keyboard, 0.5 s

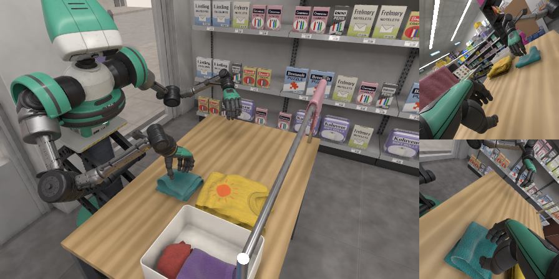R -130 594 695, -4 100 -9, 46 10 88, 39, tips 15 20 125, 21 74 125, 4 74 126, -12 75 122, -27 76 109. L 83 549 1033, 5 91 -41, -12 42 90, 33, tips 15 -23 125, 21 -71 125, 4 -71 125, -13 -72 122, -28 -73 110. Base. Camera 666, -1 55 84, 100 2 0

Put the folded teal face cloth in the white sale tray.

R> d25 f1 w42 k3 j2
